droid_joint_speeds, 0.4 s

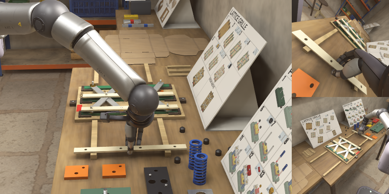R joints 118 53 -15 54 19 -80 -130, 392 -476 25, -10 3 -99, 30 95 0, 28, tips 13 19 105, 18 59 106, 4 60 106, -10 61 103. Torso joints 727. Base. Camera 70 -1491 628, 31 86 -40, 94 -33 1

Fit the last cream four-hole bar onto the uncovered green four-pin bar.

[-0.02, 0.00, 0.01, -0.01, 0.00, 0.00, 0.00, 0.94, 0.000, 0.015, 0.000, 0.000, -0.021, 0.000, 0.000, -0.017, 0.000, 0.000, -0.016, 0.000, 0.000, 0.000, 0.000, 0.000]
